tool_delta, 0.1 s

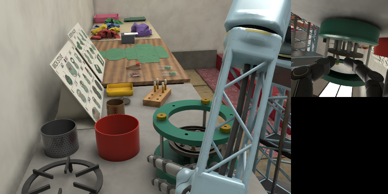R 131 424 554, 20 27 94, -98 12 17, 17, tips 0 -21 176, 30 119 162, 0 19 178, -30 125 157. Base. Camera 540, -1 39 92, 100 3 0

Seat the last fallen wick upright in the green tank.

R500500503500500500500t500500499i500503497m500500500r500499500
